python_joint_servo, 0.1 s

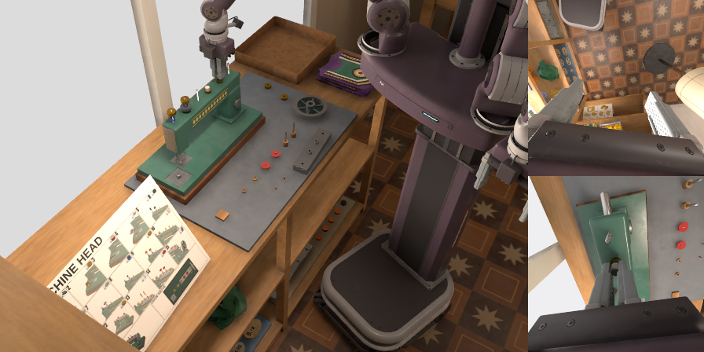R joints 47 42 24 76 0 38 -67, 379 -529 250, 1 -1 -100, -35 94 -1, 11. L joints 36 -14 37 105 0 52 -36, 294 359 432, 0 0 -100, 0 100 0, 94. Torso joints 935. Base. Camera 1072 623 1230, -41 -55 -73, -80 60 -1
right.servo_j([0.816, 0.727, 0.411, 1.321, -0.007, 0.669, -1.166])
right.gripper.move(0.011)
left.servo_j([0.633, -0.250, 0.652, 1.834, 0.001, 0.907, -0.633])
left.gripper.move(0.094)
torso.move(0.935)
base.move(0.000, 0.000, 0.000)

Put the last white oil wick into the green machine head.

right.servo_j([0.816, 0.739, 0.414, 1.315, -0.008, 0.660, -1.165])
right.gripper.move(0.000)
